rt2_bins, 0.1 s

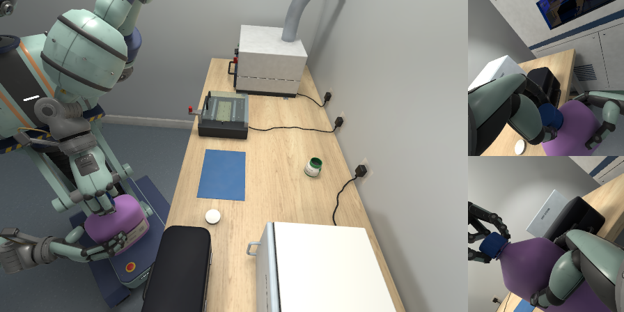R 418 -6 127, -12 99 -1, 99 12 -1, 72, tips 15 6 124, 20 93 125, 3 93 125, -14 92 122. L 422 16 229, -1 1 -100, -99 12 1, 30, tips 14 -22 124, 24 -69 126, 6 -66 125, -10 -41 57. Camera 804 54 697, -47 48 -74, 67 74 5

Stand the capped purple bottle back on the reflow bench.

0 128 127 128 128 128 128 64 128 128 128 128 128 128 128 128 128 128 128 128 128 128 128 128 128 128 214 128 130 130 128 127 128 128 127 128 128 128 128
